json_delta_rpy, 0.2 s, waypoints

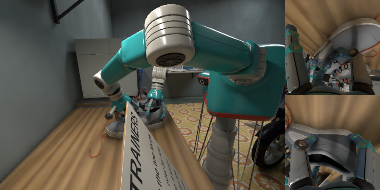R 369 195 58, 8 38 -92, -99 14 -2, 92, tips 0 -57 124, 56 0 123, 0 49 124, -60 0 124. L 445 296 82, -22 -39 -90, 73 54 -41, 13, tips 0 13 111, 96 0 109, 0 -13 111, -96 0 108. Base. Camera 207 803 364, 31 -90 -30, -95 -32 -3

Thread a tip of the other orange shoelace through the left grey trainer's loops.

{"right": {"position": {"x": 0.4, "y": -0.8, "z": -2.2}, "rotation": {"roll": 0.7, "pitch": 0.1, "yaw": -0.7}, "grip": 0.55, "thumb": {"thumb_x": 0.0, "thumb_y": 13.4, "thumb_z": -0.7}, "index": {"index_x": -17.3, "index_y": 0.0, "index_z": 0.2}, "middle": {"middle_x": 0.0, "middle_y": -16.2, "middle_z": -2.0}, "ring": {"ring_x": 16.9, "ring_y": 0.0, "ring_z": 0.6}}, "left": {"position": {"x": 0.4, "y": 0.6, "z": -0.7}, "rotation": {"roll": 0.2, "pitch": 0.0, "yaw": -0.1}, "grip": 0.11, "thumb": {"thumb_x": 0.0, "thumb_y": -0.2, "thumb_z": -0.1}, "index": {"index_x": -0.1, "index_y": 0.0, "index_z": 0.1}, "middle": {"middle_x": 0.0, "middle_y": -0.3, "middle_z": 0.2}, "ring": {"ring_x": 0.4, "ring_y": 0.0, "ring_z": 0.3}}, "base": {"forward": 0.7, "left": 0.0, "turn_left": 0.0}}
